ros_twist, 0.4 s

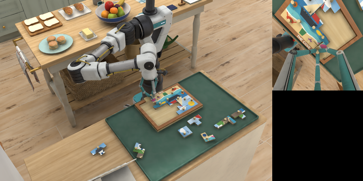R 368 -252 73, 1 0 -100, 32 -95 0, 7, tips 0 -10 198, 9 5 198, -8 5 198. Base. Camera 1322 -860 1193, -64 35 -69, 53 84 -7

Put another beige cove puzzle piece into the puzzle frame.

twist: {linear: {x: -0.001, y: -0.002, z: -0.034}, angular: {x: 0.00, y: 0.00, z: 0.01}}
gripper: {position: 0.000}
thumb: {thumb_x: 0.000, thumb_y: 0.000, thumb_z: 0.000}
index: {index_x: 0.000, index_y: 0.000, index_z: 0.000}
middle: {middle_x: 0.000, middle_y: 0.000, middle_z: 0.000}
cmd_vel: {linear: {x: 0.000, y: 0.000}, angular: {z: 0.000}}
